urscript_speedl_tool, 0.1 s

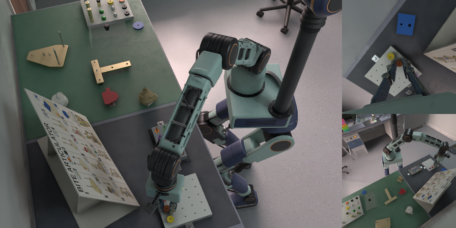R -28 1095 453, 0 100 0, -97 0 24, 20. Base. Camera 1138, -1 80 60, 100 1 0

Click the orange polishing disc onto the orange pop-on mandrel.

speedl(in_tool([-0.005, 0.002, -0.090, 0.00, 0.00, 0.00]), a=5)
rq_move(233)
set_base([0.000, 0.000, 0.00])
